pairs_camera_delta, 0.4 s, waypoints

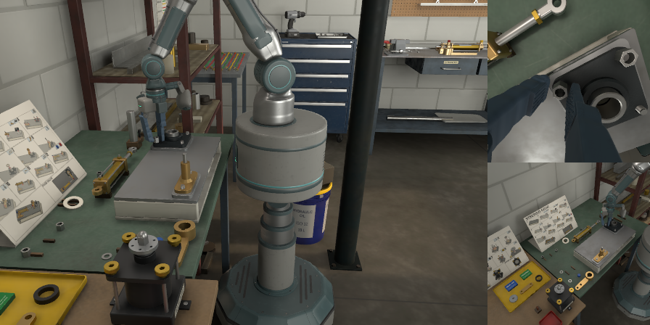R -298 -90 1441, 0 91 41, 76 -27 59, 28. Base. Camera 1441, 0 -91 -41

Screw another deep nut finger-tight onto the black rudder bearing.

position x=-4 y=+3 z=+2 rotation rx=+0.0 ry=-15.4 rz=-7.5 grip=-28 | base forward=+0 left=+0 turn_left=+0.0
